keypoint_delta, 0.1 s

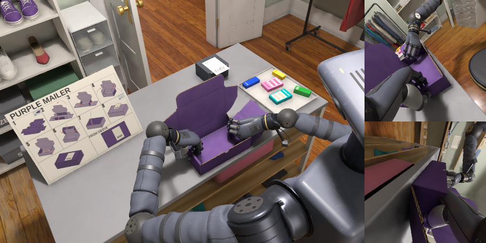R 122 950 842, -55 48 68, -78 -1 -62, 0, tips 16 40 123, 21 52 126, 3 51 124, -12 49 122, -27 49 109. L -43 938 706, 1 100 2, -86 2 -51, 13, tips 16 -36 121, 21 -63 123, 4 -65 123, -13 -65 122, -27 -67 109. Base. Camera 988, -6 73 68, 100 8 0

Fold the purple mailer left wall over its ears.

R500510499496494502496494501t504532483i498479490m501493496r501496498l500500500 L497522501509500501487501488t503476489i499512496m500504499r500505498l500500500 B500500500
